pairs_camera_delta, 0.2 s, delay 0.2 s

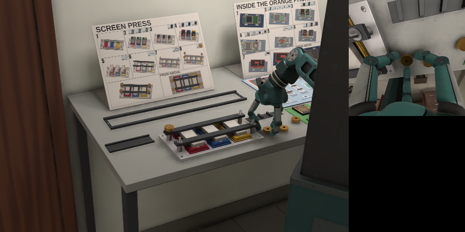R 299 35 1479, 0 89 46, 97 11 -21, 42, tips 0 -29 153, 25 15 153, -25 15 152. Base. Camera 1596, 1 -89 -46

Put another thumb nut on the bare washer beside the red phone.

position x=+0 y=+5 z=+3 grip=-1 thumb thumb_x=+0 thumb_y=+2 thumb_z=+0 index index_x=-1 index_y=-1 index_z=+0 middle middle_x=+1 middle_y=-1 middle_z=+0 | base forward=+0 left=+0 turn_left=+0.0
